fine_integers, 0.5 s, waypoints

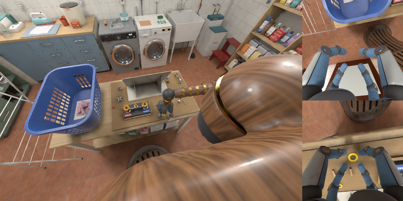R 372 -308 839, 0 0 -100, 93 37 0, 58, tips 0 -39 179, 39 0 179, 0 39 179, -39 0 179. L 385 479 1307, 0 0 -100, 34 -94 0, 60, tips 0 40 178, 40 0 178, 0 -40 179, -40 0 178. Base. Head -28 58. Camera 94 -32 1658, 46 -25 -85, -47 -88 0
37222,-30783,83905,-17573,-26001,-32,5835,0,-3910,17855,3880,23,17879,22,3885,17866,-3876,48,17884,38514,47884,130665,30916,5394,-8,5987,0,3994,17847,3974,4,17839,-1,-3953,17856,-3973,4,17840,0,0,0,-4889,10164

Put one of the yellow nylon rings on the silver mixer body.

37242,-30675,82872,-17459,-26062,-9,4188,0,-3110,17854,2946,11,17883,34,2942,17867,-3029,48,17885,38529,47884,130659,30912,5393,-21,5999,0,4011,17850,4011,4,17852,-1,-4013,17837,-4010,4,17852,-12,-12,1,-4884,10164
